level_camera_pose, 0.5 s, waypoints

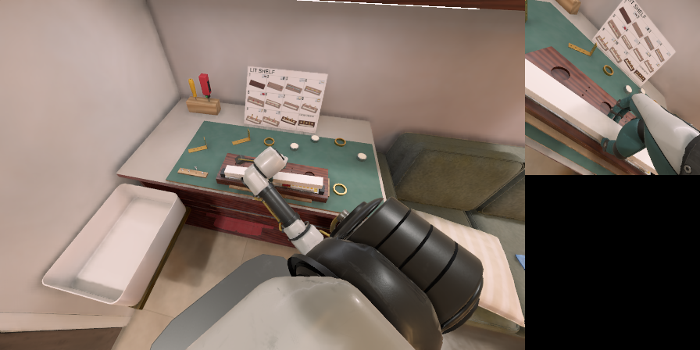R 41 603 470, 6 100 1, 19 -2 98, 35, tips 15 21 124, 23 71 125, 6 71 125, -10 43 56, -22 41 51. Base. Head -38 52. Camera 711, 0 79 61, 100 0 0
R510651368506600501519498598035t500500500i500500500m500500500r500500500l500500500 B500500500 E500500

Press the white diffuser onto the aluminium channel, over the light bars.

R509654369502600493520506598020t502518496i499492498m500492497r500499500l501499500
